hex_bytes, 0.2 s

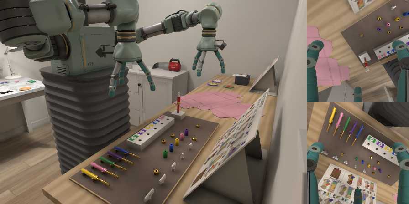R -85 185 639, 0 100 0, 54 0 84, 142, tips 0 -82 147, 71 41 147, -71 41 147. L 240 178 887, 0 100 0, -54 0 -84, 142, tips 0 82 147, 71 -41 147, -71 -41 147. Base. Camera 1274, 0 35 94, 100 0 0

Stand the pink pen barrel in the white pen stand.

7EB78B7FE8038016390CB80088080079A7C08008667C08008047FE803800800800000800800800800800800800800800800800800
